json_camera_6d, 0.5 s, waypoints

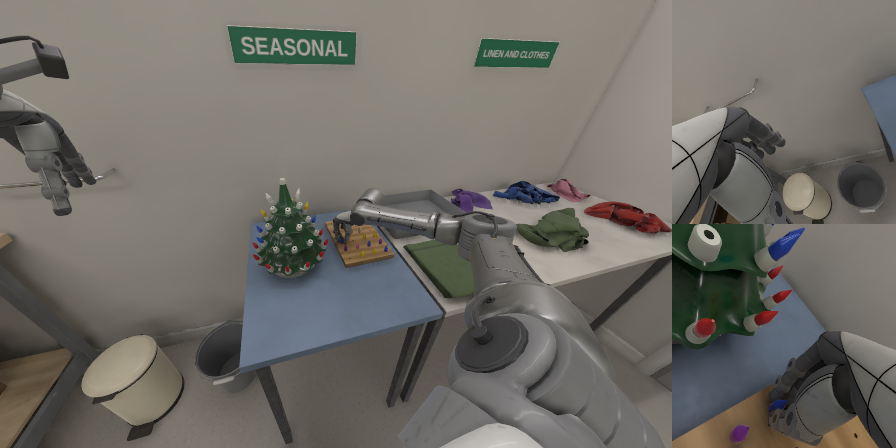R 27 63 915, 0 84 55, -73 -37 57, 7, tips 17 38 134, 26 62 136, 7 60 135, -11 43 71. L -406 -53 349, 0 84 55, 61 43 -67, 104, tips 9 10 133, 25 -112 135, 6 -113 135, -11 -113 131. Base. Head -37 33. Camera 591, 0 -84 -55
{"right": {"position": [0.027, 0.063, 0.915], "rotation": [-0.680, 0.402, -0.613, -0.733, -0.373, 0.569], "gripper": 0.007, "thumb": [0.017, 0.038, 0.134], "index": [0.026, 0.062, 0.136], "middle": [0.007, 0.060, 0.135], "ring": [-0.011, 0.043, 0.071]}, "left": {"position": [-0.406, -0.053, 0.349], "rotation": [0.795, -0.329, 0.509, 0.606, 0.434, -0.666], "gripper": 0.104, "thumb": [0.009, 0.010, 0.133], "index": [0.025, -0.112, 0.135], "middle": [0.006, -0.113, 0.135], "ring": [-0.011, -0.113, 0.131]}, "base": [0.000, 0.000, 0.000], "head": [-0.652, 0.575]}

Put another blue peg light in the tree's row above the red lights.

{"right": {"position": [0.027, 0.044, 0.901], "rotation": [-0.680, 0.402, -0.613, -0.733, -0.372, 0.570], "gripper": 0.000, "thumb": [0.017, 0.045, 0.132], "index": [0.025, 0.056, 0.134], "middle": [0.007, 0.058, 0.134], "ring": [-0.011, 0.043, 0.066]}, "left": {"position": [-0.406, -0.053, 0.349], "rotation": [0.795, -0.330, 0.509, 0.606, 0.435, -0.666], "gripper": 0.104, "thumb": [0.009, 0.010, 0.133], "index": [0.025, -0.112, 0.135], "middle": [0.006, -0.113, 0.135], "ring": [-0.011, -0.113, 0.131]}, "base": [0.000, 0.000, 0.000], "head": [-0.651, 0.575]}
